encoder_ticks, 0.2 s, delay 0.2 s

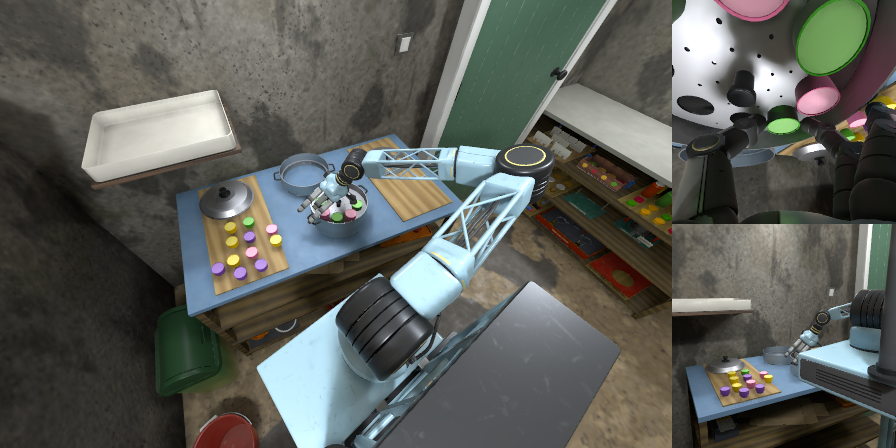R joints 89 81 74 120 -89 42 -76, 628 -254 99, 43 25 -87, -28 95 13, 46, tips 0 -36 176, 30 110 168, 0 34 178, -30 110 168. Torso joints 551. Camera -1 158 925, 48 -37 -80, -61 -79 0
3065,2969,2885,3408,1033,2524,1178,46,0,-36,176,30,110,168,0,34,178,-30,110,168,551

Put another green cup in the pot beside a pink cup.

3062,2939,2913,3419,1064,2543,1206,50,0,-38,176,30,117,163,0,35,178,-30,117,163,552
